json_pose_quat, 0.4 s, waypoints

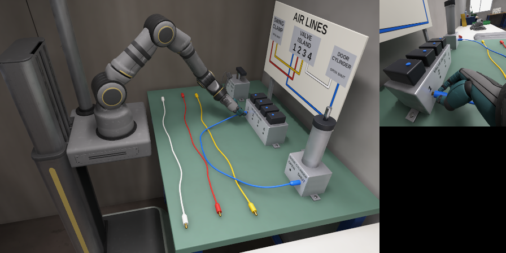R 587 52 45, 76 11 -64, -1 -98 -18, 1, tips 8 31 102, 13 50 105, 6 38 53. Base. Camera 154 -848 655, 17 80 -58, 98 -21 0
{"arm": {"position": [0.587, 0.052, 0.045], "rotation": [0.081, -0.905, 0.040, -0.415], "gripper": 0.001, "thumb": [0.008, 0.031, 0.102], "index": [0.013, 0.050, 0.105], "middle": [0.006, 0.038, 0.053]}, "base": [0.000, 0.000, 0.000]}

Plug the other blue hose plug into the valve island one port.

{"arm": {"position": [0.597, 0.056, 0.046], "rotation": [0.083, -0.904, 0.037, -0.417], "gripper": 0.000, "thumb": [0.019, 0.066, 0.080], "index": [0.022, 0.012, 0.078], "middle": [0.005, 0.038, 0.053]}}
